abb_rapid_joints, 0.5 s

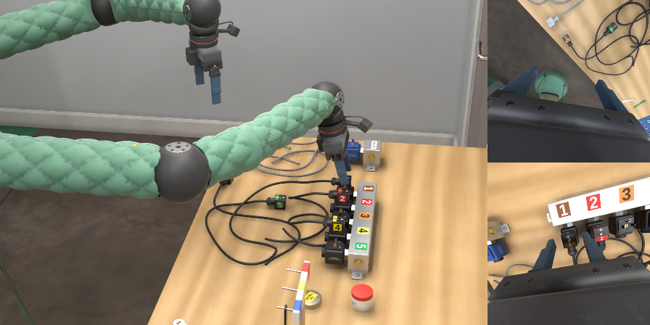R joints 90 37 -96 70 78 -79 68, 1018 -328 96, 20 -14 -97, -55 -84 0, 52. L joints 93 16 -77 94 -87 104 -101, 746 -113 295, 0 0 -100, 0 -100 0, 110. Torso joints 606. Camera 204 -1808 1148, 30 80 -52, 93 -37 -4
T_ROB_R: MoveAbsJ [90.4,36.8,-95.9,70.0,78.3,-79.0,68.4], vmax, fine, tool0;
T_ROB_R: g_MoveTo 52.1;
T_ROB_L: MoveAbsJ [93.1,16.1,-77.0,94.0,-86.5,103.5,-101.4], vmax, fine, tool0;
T_ROB_L: g_MoveTo 110.0;
Set_torso [606.1];

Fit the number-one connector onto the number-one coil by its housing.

T_ROB_R: MoveAbsJ [93.5,34.3,-94.6,74.3,79.2,-84.0,74.1], vmax, fine, tool0;
T_ROB_L: MoveAbsJ [92.7,16.1,-77.2,94.1,-86.9,103.2,-101.4], vmax, fine, tool0;
Set_torso [611.4];
